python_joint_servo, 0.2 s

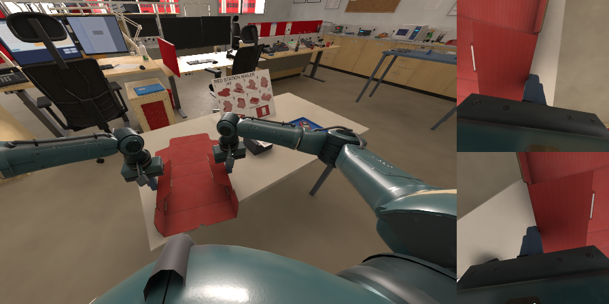R joints 68 31 -77 90 71 -92 57, 487 -134 85, -1 -1 -100, 1 100 -1, 0. L joints 92 32 -111 91 92 -70 58, 487 147 83, -1 0 -100, 1 100 0, 0. Torso joints 415. Base. Head -16 43. Camera 109 -23 549, 70 -20 -68, -27 -96 0
right.servo_j([1.188, 0.542, -1.339, 1.572, 1.246, -1.607, 0.997])
right.gripper.move(0.000)
left.servo_j([1.612, 0.558, -1.945, 1.587, 1.610, -1.217, 1.004])
left.gripper.move(0.000)
torso.move(0.415)
base.move(0.000, 0.000, 0.000)
head.move(-0.278, 0.750)

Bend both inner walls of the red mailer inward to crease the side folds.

right.servo_j([1.190, 0.502, -1.339, 1.558, 1.239, -1.611, 1.021])
left.servo_j([1.605, 0.522, -1.934, 1.576, 1.608, -1.219, 1.032])
head.move(-0.276, 0.750)
